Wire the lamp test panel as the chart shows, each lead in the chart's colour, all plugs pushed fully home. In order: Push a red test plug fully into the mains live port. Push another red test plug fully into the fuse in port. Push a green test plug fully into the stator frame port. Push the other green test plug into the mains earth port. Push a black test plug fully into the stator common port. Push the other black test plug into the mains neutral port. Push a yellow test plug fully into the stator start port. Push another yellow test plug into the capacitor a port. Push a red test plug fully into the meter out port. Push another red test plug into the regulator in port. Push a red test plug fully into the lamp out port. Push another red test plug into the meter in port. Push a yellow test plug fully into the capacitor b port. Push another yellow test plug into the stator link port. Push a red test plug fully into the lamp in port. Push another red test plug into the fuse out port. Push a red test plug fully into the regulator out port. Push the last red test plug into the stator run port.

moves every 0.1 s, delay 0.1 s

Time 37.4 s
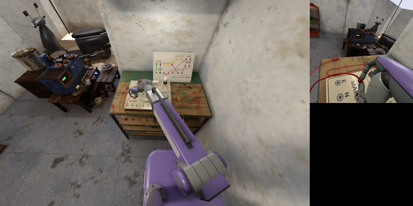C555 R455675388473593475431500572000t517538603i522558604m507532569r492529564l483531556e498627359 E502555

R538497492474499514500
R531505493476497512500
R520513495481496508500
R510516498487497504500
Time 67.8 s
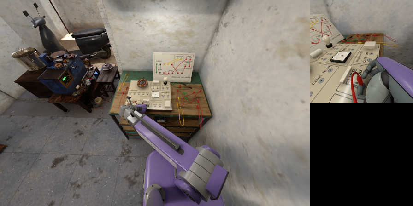C555 R476688378496572570600509496004t518531604i518565605m507535580r491531574l482531565e468646326 E502555

Rm500501505r500500503l500501505
Rm500501502r500500502l500501505
R501497501501500498500
R501494502503500496500
R502491502504500494500
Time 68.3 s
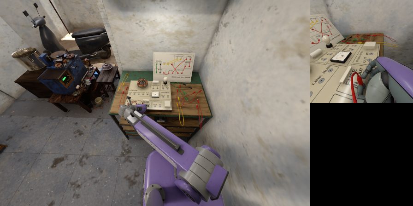C555 R476688378497572570600508496005t518531604i518565605m506536586r491531579l482532570e467646326 E502555

R502490502505501494500
R502492501504501495500
R501495501
hold
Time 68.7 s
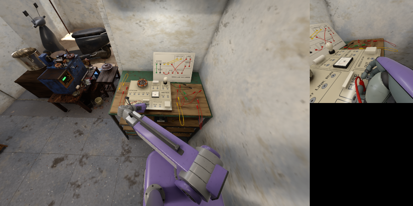C555 R476684379502568573600501496005t518531604i518565605m506536586r491531579l482532570e465646325 E502555

R501499500
Rt500503500i500497499
Rt500505500i500495499
hold
Ri501496499
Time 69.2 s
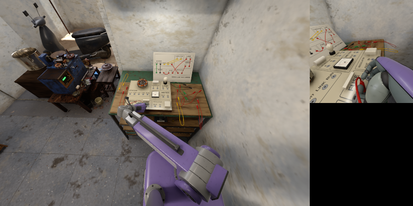C555 R476684380503567574600500495003t518532604i518563604m506536586r491531579l482532570e465646325 E502555

Ri501496499
Rt500502500i501496499
Rt500498500i499500500
Rt500504497i500496498m500499499r500499497l501500499
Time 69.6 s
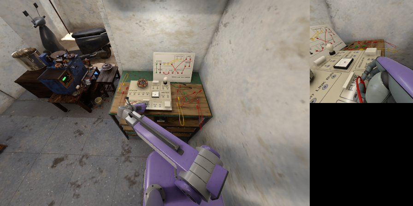C555 R476684380503567574600500495000t518536604i519558603m506536586r491531579l482532570e465646325 E502555

Rt501509495i502492495m500498496r500499496l501499496
Rt501513493i502489493
Rm500498496r500499496l501499496
Rt501515491i501487491m500498496r500499496l502500496
